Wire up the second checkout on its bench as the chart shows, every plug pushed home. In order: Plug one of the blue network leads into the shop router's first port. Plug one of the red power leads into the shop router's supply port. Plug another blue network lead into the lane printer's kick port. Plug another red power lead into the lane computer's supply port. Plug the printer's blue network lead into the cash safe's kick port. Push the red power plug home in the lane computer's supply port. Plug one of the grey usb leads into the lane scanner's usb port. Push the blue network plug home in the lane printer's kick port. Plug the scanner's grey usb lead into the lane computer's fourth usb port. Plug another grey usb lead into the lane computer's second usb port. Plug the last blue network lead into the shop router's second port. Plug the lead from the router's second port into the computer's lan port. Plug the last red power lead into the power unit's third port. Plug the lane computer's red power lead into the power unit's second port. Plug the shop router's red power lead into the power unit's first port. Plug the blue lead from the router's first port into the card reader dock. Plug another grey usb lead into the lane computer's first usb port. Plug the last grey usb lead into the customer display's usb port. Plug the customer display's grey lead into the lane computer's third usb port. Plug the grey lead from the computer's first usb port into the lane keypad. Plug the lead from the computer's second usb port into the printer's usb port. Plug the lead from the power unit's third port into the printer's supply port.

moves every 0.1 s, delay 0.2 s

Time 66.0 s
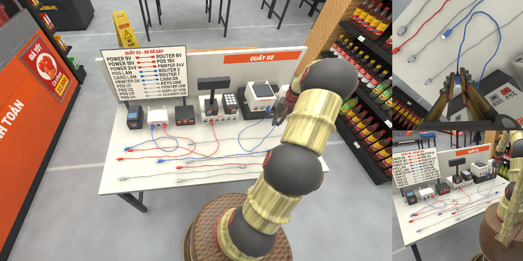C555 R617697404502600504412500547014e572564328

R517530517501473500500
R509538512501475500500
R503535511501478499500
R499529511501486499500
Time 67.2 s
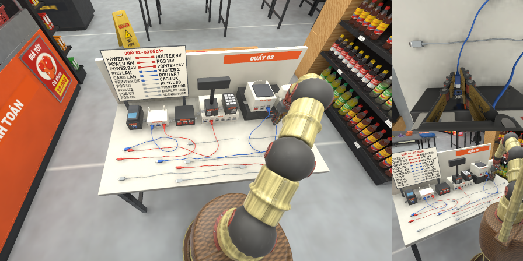C555 R627719421499600505400500490014e582590342

hold
R499498499
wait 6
R499497498
hold
hold
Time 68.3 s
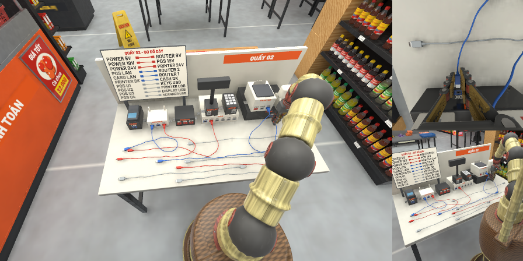C555 R627719421499600505400500490014e582590342

hold
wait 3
R499500506
R498502512
R497502512
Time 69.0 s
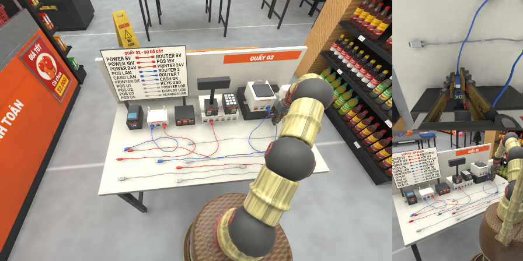C555 R627719421499600505400500490014e582590342

R498499508
R499497505
R499496504
R498497504
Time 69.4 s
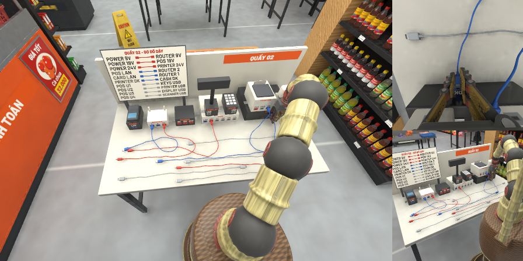C555 R626720426499600505400500490014e582594345

R499498505
R499497506
hold
R500497503
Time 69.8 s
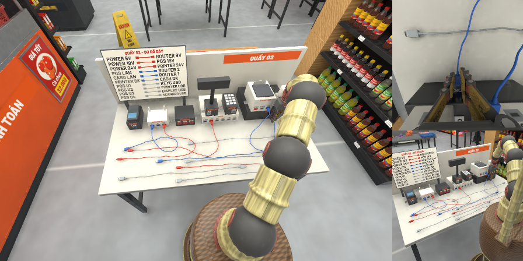C555 R626720428499600505400500490014e582595346

hold
hold
R499497505
R499496508
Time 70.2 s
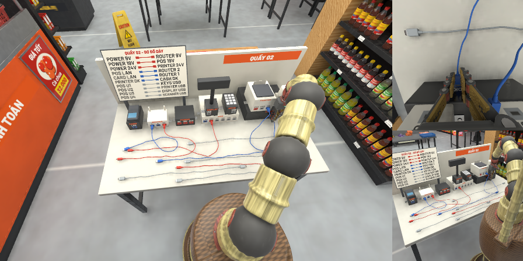C555 R626720429499600504400500490014e582596347

R499496509
R499496509
R499496507
hold
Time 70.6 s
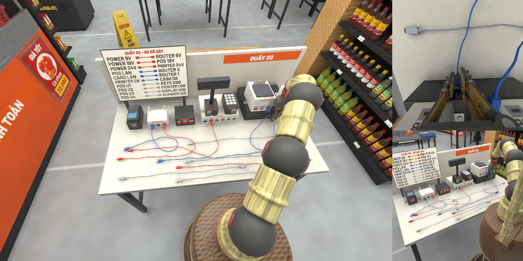C555 R626720431499600504400500490014e582598348

R500497503
R500497499
R500497498
R500497497
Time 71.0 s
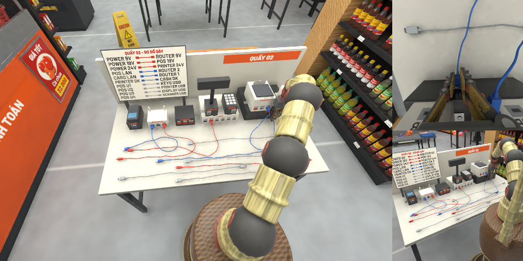C555 R626720431499600504400500490014e582598349

R500497497
hold
hold
R500497498500500500510
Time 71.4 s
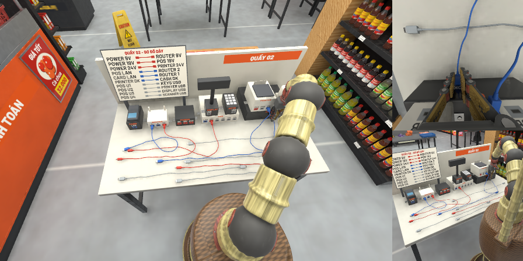C555 R626720429499600505400500490014e582596346

hold
hold
hold
R499498499
hold
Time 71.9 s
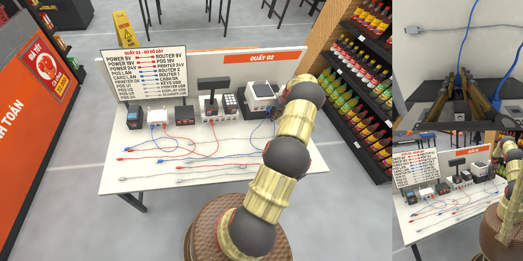C555 R626720429499600505400500490023e582596346

hold
hold
hold
R500492493
R500485487500500500532
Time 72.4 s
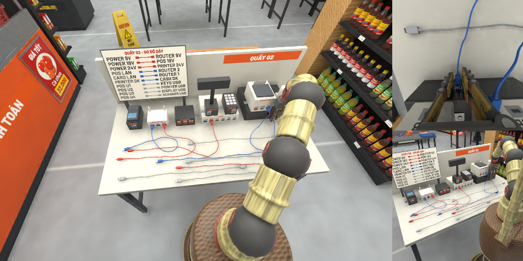C555 R626720429499600505400500490024e582596347

R500474481
R498466477
R488457480
R474453486499500500500
